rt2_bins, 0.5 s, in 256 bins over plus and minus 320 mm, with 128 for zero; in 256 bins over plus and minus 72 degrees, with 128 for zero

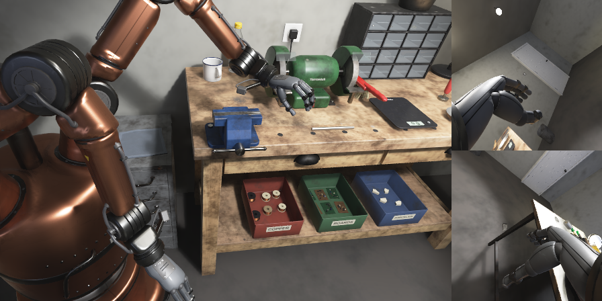R 428 40 787, 0 0 -100, 100 0 0, 81, tips 13 -10 103, 18 89 104, 3 90 105, -11 90 102. L 448 528 1054, 65 0 -76, -76 0 -65, 36, tips 13 -15 104, 18 -64 105, 3 -64 105, -10 -65 102. Camera 684 -178 1472, -43 65 -63, 80 59 6

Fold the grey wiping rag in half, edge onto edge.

0 128 128 128 128 128 128 0 128 128 128 128 128 128 128 128 128 128 128 128 73 146 127 128 124 128 139 128 128 128 128 128 128 128 128 128 128 128 128
